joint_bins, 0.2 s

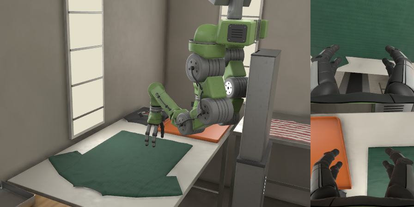R joints 45 -37 46 107 111 159 -24, 259 -376 134, 0 0 -100, 0 100 0, 111, tips 18 -64 147, 18 63 147, -18 63 147, -18 -63 147. L joints -36 -27 71 65 126 140 -103, 378 -18 144, 0 0 -100, 9 -100 0, 111, tips 18 64 147, 18 -63 147, -18 -63 147, -18 63 147. Torso joints 790. Base. Camera -254 1373 779, 40 -87 -28, -90 -42 3

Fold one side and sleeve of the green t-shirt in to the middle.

124 126 131 124 131 123 136 195 128 131 128 128 122 128 128 122 128 128 134 128 132 115 130 140 127 130 137 194 128 125 128 128 134 128 128 134 128 128 122 128 129 128 128 128
